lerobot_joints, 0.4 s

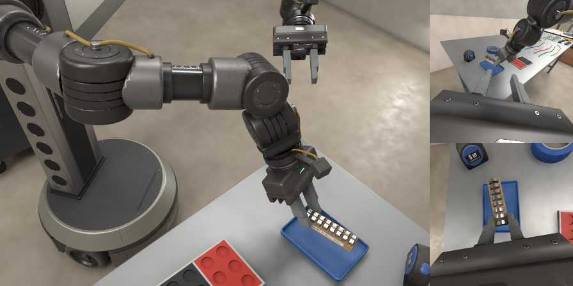R joints 100 32 -109 66 -63 -13 146, 747 -382 909, 49 -20 -85, -38 -93 0, 27. L joints 91 10 -98 69 -8 18 -97, 679 -147 1039, 21 -94 -27, -98 -19 -10, 40. Torso joints 655. Camera 687 -825 1554, -18 65 -74, 96 27 0
{"right_j1.pos": 99.8, "right_j2.pos": 31.8, "right_j3.pos": -109.1, "right_j4.pos": 65.8, "right_j5.pos": -63.0, "right_j6.pos": -13.3, "right_j7.pos": 146.0, "right_grip.pos": 25, "left_j1.pos": 91.0, "left_j2.pos": 9.6, "left_j3.pos": -98.2, "left_j4.pos": 68.6, "left_j5.pos": -8.0, "left_j6.pos": 18.3, "left_j7.pos": -97.1, "left_grip.pos": 37, "t1.pos": 655.4}

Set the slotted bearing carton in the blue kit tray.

{"right_j1.pos": 99.0, "right_j2.pos": 31.9, "right_j3.pos": -109.0, "right_j4.pos": 66.0, "right_j5.pos": -62.1, "right_j6.pos": -14.0, "right_j7.pos": 145.8, "right_grip.pos": 17, "left_j1.pos": 91.0, "left_j2.pos": 9.6, "left_j3.pos": -98.1, "left_j4.pos": 68.6, "left_j5.pos": -8.0, "left_j6.pos": 18.4, "left_j7.pos": -97.1, "left_grip.pos": 37, "t1.pos": 655.4}
